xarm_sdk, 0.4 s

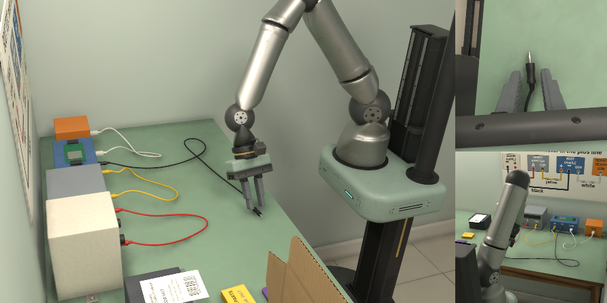R 429 122 27, -8 45 -89, 99 17 0, 23. Base. Camera 874 1077 743, -31 -82 -48, -94 33 4
arm.set_servo_cartesian([429.0, 122.3, 26.9, 179.9, -27.3, 99.7])
arm.set_gripper_position(179)
base.move(0.0, 0.0, 0.0)

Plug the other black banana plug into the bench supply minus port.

arm.set_servo_cartesian([428.9, 123.3, 15.4, 179.8, -27.2, 99.5])
